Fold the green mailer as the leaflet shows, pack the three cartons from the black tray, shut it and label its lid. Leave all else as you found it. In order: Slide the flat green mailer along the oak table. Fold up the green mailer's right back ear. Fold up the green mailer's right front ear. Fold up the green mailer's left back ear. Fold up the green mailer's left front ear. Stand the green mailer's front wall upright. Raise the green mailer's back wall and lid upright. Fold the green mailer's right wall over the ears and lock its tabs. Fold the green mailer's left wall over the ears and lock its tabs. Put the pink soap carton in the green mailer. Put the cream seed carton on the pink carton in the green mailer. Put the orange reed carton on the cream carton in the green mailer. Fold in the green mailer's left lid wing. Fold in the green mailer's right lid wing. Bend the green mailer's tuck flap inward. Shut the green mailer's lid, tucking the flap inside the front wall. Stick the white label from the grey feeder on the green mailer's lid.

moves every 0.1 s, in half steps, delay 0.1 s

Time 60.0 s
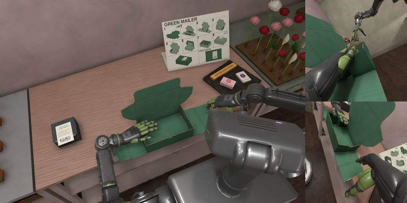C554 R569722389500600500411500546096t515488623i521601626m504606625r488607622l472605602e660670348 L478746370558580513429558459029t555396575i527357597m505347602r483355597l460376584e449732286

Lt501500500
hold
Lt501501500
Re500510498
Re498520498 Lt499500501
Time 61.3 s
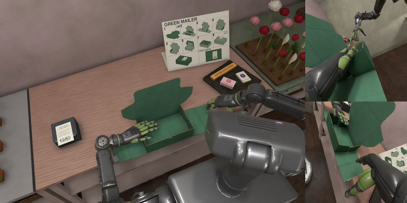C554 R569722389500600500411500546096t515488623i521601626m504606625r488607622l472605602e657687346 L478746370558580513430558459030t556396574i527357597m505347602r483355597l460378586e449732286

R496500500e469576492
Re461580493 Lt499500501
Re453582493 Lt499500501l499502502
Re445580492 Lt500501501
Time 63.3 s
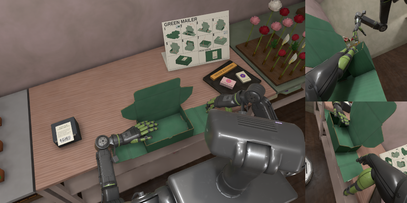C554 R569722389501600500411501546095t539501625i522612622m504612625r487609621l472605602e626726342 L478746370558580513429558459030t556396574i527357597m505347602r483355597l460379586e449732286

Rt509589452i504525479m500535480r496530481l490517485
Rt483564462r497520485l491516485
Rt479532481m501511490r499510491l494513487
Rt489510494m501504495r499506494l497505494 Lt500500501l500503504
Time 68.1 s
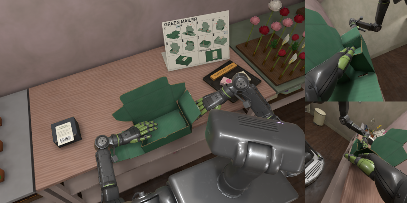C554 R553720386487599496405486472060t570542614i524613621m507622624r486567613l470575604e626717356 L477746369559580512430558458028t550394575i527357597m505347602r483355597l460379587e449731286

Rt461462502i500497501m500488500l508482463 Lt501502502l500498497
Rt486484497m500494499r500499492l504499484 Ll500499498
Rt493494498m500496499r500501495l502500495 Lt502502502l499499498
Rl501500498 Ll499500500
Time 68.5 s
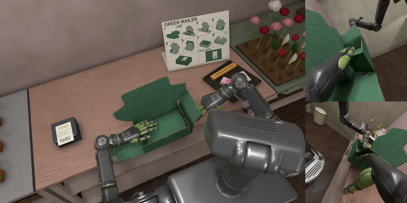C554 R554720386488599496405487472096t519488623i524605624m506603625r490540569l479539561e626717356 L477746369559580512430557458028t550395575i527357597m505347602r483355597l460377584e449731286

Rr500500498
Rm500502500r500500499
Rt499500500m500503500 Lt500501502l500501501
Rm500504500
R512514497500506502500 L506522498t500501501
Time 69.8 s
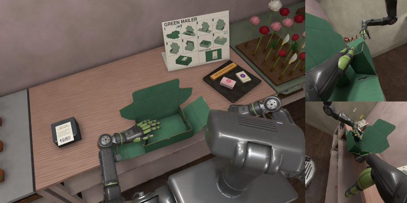C554 R587734379471595506406470518096t515488623i524606624m506607625r490540566l479539560e643723313 L481746371558581513429557458029t550395575i527357597m505347602r483355597l460378586e450732287

R530504496500514502500 Ll500500501
R504502502 Lt500499500l500499499
hold
hold
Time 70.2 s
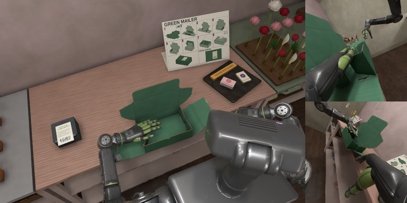C554 R589734379471595507407470521096t515488623i524606624m506607625r490540566l479539560e642723308 L481746371558581513429557459028t552395575i527357597m505347602r483355597l461378586e451732287

Rt504502501i500501500 Lt499500500
Rt530521502i501511495m500507500r500500502l500500501 Lt501501500
Rt555551491i501523487m500520496r498507531l500499511 Lt499500500l499499498
Rt555579471i502529480m499535487r494546554l493518538 Lt502501500
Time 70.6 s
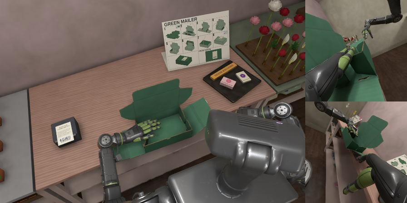C554 R589734379471595507407470521093t545506625i525614621m506615624r491539573l479538562e642723308 L481746371558581513429557458028t552395574i527357597m505347602r483355597l461378586e451732287

Rt522589454i502528478m498532484r490590538l482559540
Rt487571458m498521487r490595503l480581515
R498498502t477541475i501511488m499512489r499558483l485562493 Ll499498497
Rt486516488m500508492r502519488l497528485 Ll499498496
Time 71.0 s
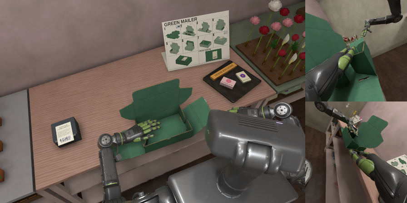C554 R589734379471595507407470521029t562599577i526639603m504648608r480636606l460612596e642723308 L481746371558581513429557458029t553395574i527357597m505347602r483355597l460378587e451732287

Rt494506495m500506494r503509492l501508493 Lt500501501
Rt497501500r501507493l501506494 Lt499501501l500498496
R508514501500502502500t498501501l500504495 L500518500t499500501l500498496
R528544500500506504500 L500518502496500496500l500497495
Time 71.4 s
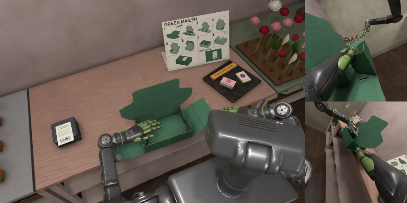C554 R590735379470595507407469522028t556604574i526640601m504654602r482645598l460621588e642723307 L481746371558581512429557458029t551395574i527357597m505347602r483355597l460378586e451732287

R526566498501508508500l500502497 Ll499497494
R496574496503510510500 L498516502498500498500l499497493
R462560495503510508500 L496516504l499497494
R441530492502508504500 L496514504498502496500t500501501l499497493
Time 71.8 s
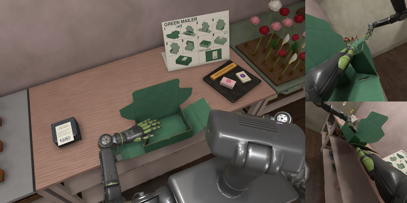C554 R588750378464593511412462528028t556604574i526641601m504654602r482645597l461621588e635728298 L480746372557581514429557459028t552395574i527357597m505347602r483355597l460374580e451732287

R439500492 L498514504t498500501l499498495
R443482494500500496500 Lt500501501l499500498
R456466497497496492500e500506524 L500514500496500498500t500501501l500501501
R468450500495492486500 Ll500501502
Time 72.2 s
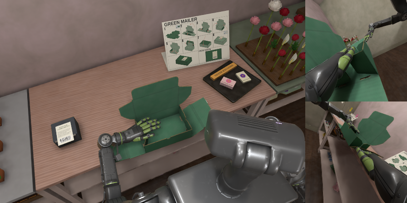C554 R577745376468594510410466527028t556604574i526641601m504653602r482645597l461621588e632730299 L480746372557581515429558460028t551395574i527357597m505347602r483355597l459373577e451732287

R480452499495492486500 Ll500501503
R492474501497494492500 Ll500502503
R496492500 L500514500t500501502l500502504
hold
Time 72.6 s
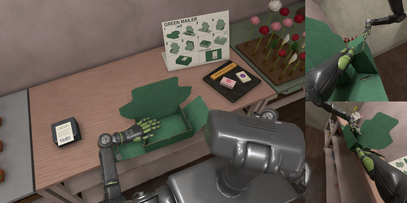C554 R576740376473596507407472525028t556604574i526641601m504653602r482645597l461621588e635729306 L480746372557581515429558460029t551395574i527357597m505347602r483355597l459375580e451732287

Ll500502503
Ll501502503
Lt500500501
R498498502 Ll501501503
R498496502 Ll500501503
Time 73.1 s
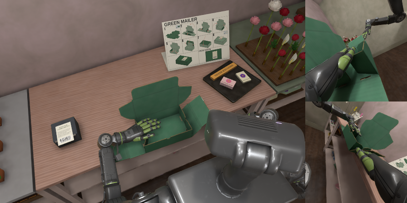C554 R576740376473596507407472525028t556604574i526641601m504653602r482645597l461621588e635729306 L480746372557581515429558460029t552395575i527357597m505347602r483355597l460376583e451732287

Lt499500500
Lt498500500
R498500502 Ll500502502
R496498502m501501499 Lt497499500l500501501
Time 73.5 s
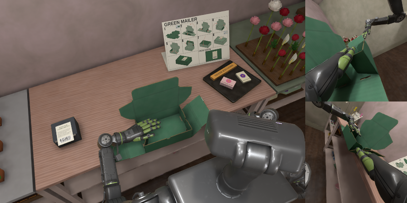C554 R576740376473596507407472525028t556604574i526641601m504653602r482645597l461621588e635729306 L480746372557581515429558460028t551395574i527357597m505347602r483355597l460378586e451732287

R486480503498494494500
R472460502497488486500m500500499
R462452507497482482500m500501499 Lt499500501
R459456511497478484500m500501499
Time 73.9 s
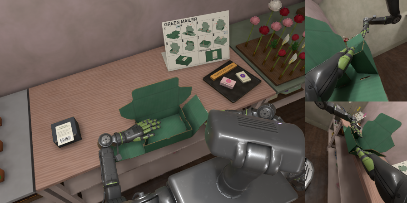C554 R571733376481598504403480517027t556604574i526641601m504653603r482645597l461621588e638726319 L480746372557581515429558460027t550394574i527357597m505347602r483355597l460378586e451732287

R459464517497476486500 Ll500500499
R459472521499474490500m500501498
R462478523499472492500m500502497 Lt499501501
R461480521500472496500m500502497
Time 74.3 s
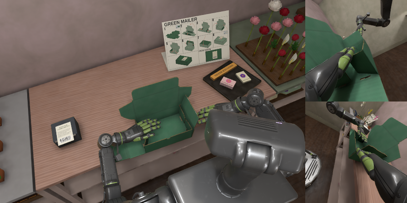C554 R563727380489599500401489498027t556604574i526641601m505652603r482645597l461621588e636721340 L480746372557581515429558460028t550394574i527357597m505347602r483355597l460378585e451732287

R459478519500474500500
R459478513498478504500l499502497 L500512498
R457476511498480504500 Lt499500502
R459478509498482504500m500502498 L500512496
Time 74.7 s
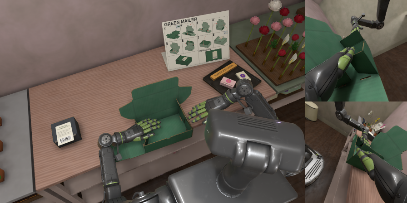C554 R555722383489599497403488480028t556604574i526641601m504653602r482645597l461621588e628719352 L480746372557581515429557460028t549395574i527357597m505347602r483355597l460378585e451732287

R472486506500488504500
R490494501 Lt499500501
Rm500501498 Lt501501501
Lt502501501
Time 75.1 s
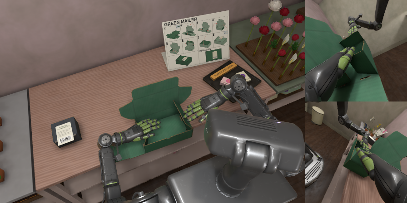C554 R552720384487599496404486474028t556604574i526641601m504654601r482645597l461621588e625718355 L480746372557581515429558460028t551395575i527357597m505347602r483355597l460378585e451732287

Rm500501499 Lt502502501
Lt502502501
hold
R498500498 Lt502501500
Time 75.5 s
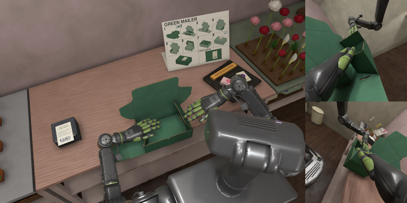C554 R552720384487599497404486474028t556604574i526641601m504654601r482645597l461621588e625719355 L480746372557581515429558460029t551395575i527357597m505347602r483355597l460378585e451732287

hold
Rm501500500 Ll500500501
Lt501500500
hold
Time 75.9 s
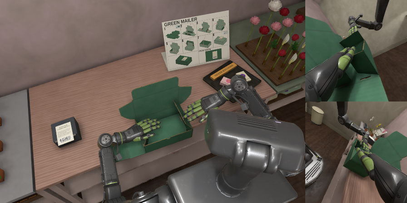C554 R552720384487599497404486475028t556604574i526641601m504654601r482645597l461621588e625719355 L480746372557581515429557460028t552395574i527357597m505347602r483355597l460377585e451732287

Rt502499501i500502498m500499501 Lt500500501
Rt517483510i500495506m501494506r500493507 Lt499500501
Rt522455528i499483515m501484514r502458523l502484511 Ll499500500
Rt503427543i498472521m502472519r505412509l510443513 Lt500501501
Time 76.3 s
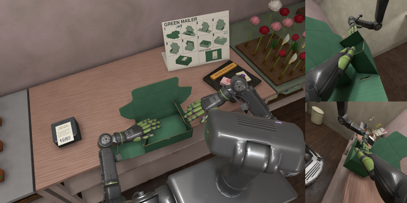C554 R551720384487599497404486475038t570589584i526635606m504648607r483634607l461619590e625719355 L480746372557581515429557460028t551395574i527357597m505347602r483355597l460377585e451732287

Rt462410541i498471517m502467517r507406466l517421487
Rt441423524i498480510m501468511r506439447l515438459 Ll500501501
Rt452454507m501477505 Lt500500501
Rt474478497m500485502l505497482
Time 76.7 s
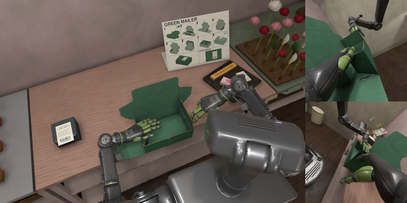C554 R552720384487599497404486474096t525496626i524607624m506609625r490541570l478539565e625719355 L480746372557581515429558460028t551395574i527357597m505347602r483355597l460378586e451732287

Rm500492501l501500495 Ll500499499
Rt496496499r500500499l501501498
Rl500501498 Lt501501500
Rm500504500 Ll501501501
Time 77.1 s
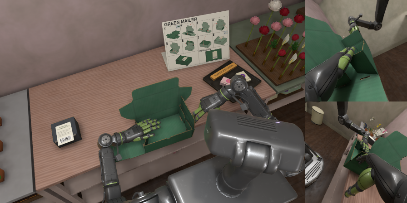C554 R552720384487599497404487474096t515487623i523605624m506601626r490540566l479539560e625719355 L480746372557581515429558460028t551395574i527357597m505347602r483355597l460376584e451732287

Rt500503501i500497502m500501500 Lt502501500
R496494500500498498500t500504501m500501499 Lt500500501
R492488503500498496500t500504501i500495501m500499499 Lt499500501l500500499
R490484503502498496500t500505501i500495501m500497500
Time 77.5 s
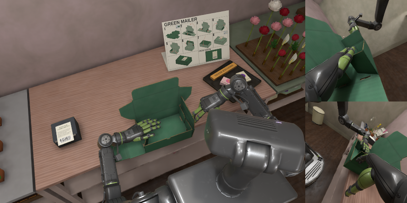C554 R551719384488599496404488474095t515491624i523602625m506601625r490540566l478539560e624718357 L480746372557581515429557460028t552395574i527357597m505347602r483355597l461377585e451732287

R490482505502496496500t500507502r500500499l501500499 Lt501501501
R484486501t500517503i500492502m500492501r500500497l501500498e489488519 L502510498t501501501l500501501
R474492498500498498500t501527502i500487502m500488500l501500497 Lt502502501
R465498493t501527500i499487501m500488499r500500497 L502508496t501501501
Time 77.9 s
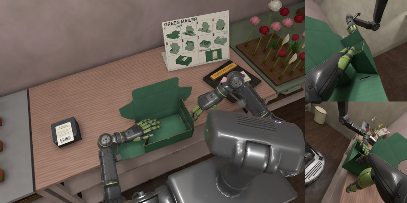C554 R548717384491600497405490471070t515507627i523593627m506592626r490540564l479539558e621716361 L480746372557581515429557460028t551395574i527357597m505347602r483355597l461378585e451732287

R457502487502500498500t501527496i499486500m500487498r500500497l501500497 L502506496t502501501
R453504483502500498500t501516496i499491499r500500497 Lt501501501l499501501
R451506484t499483498i501502498m500502500r500500502l500500502
R465504489t499471500i501511498m500514501r500500502 Lt498500500
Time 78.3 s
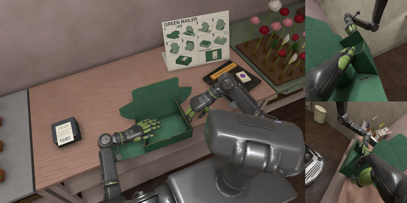C554 R538718382492600497405492471035t516529624i522580627m506578624r490540562l479539556e614717363 L481746372557581514429557460029t552395574i527357597m505347602r483355597l460378586e451732287

R486500495m500518502r500499503 Lt498499500l500500501
R496500496500500500500i501510500m500515501r500500502l500500502 Lt498499500
Ri501507500m500510500 Ll500499500
Rt500499500i501505499 Ll500499499
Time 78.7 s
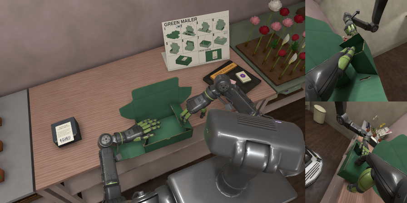C554 R536718381492600498405492471076t515502624i524592626m506594626r490540565l479539559e613717364 L481746372557581514429558460028t550394574i527357597m505347602r483355597l460377586e451732287

Ri500503499r500500501
Ll500499499
Rm500503500
R498502498t500502500i500497500m500498500 Lt500500501
